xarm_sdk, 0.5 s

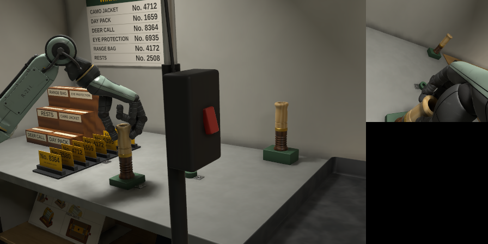R 364 -419 943, 2 -4 -100, 56 -83 4, 25, tips 19 32 148, 32 76 150, 7 77 149, -13 52 67. Base. Camera -516 -881 1195, 92 31 -23, 31 -95 -4
arm.set_servo_cartesian([364.2, -418.8, 943.3, 177.6, 0.1, 34.2])
arm.set_gripper_position(185)
arm.move_thumb(19.1, 32.1, 148.3)
arm.move_index(32.1, 75.7, 149.6)
arm.move_middle(6.6, 76.7, 149.2)
arm.move_ring(-13.4, 52.2, 67.3)
base.move(0.0, 0.0, 0.0)

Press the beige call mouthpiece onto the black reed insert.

arm.set_servo_cartesian([364.1, -418.7, 944.3, 177.8, 0.0, 34.2])
arm.set_gripper_position(323)
arm.move_thumb(19.1, 22.8, 148.4)
arm.move_index(31.3, 87.9, 149.8)
arm.move_middle(7.6, 88.8, 149.5)
arm.move_ring(-13.4, 50.2, 72.3)
base.move(0.1, 0.0, 0.0)
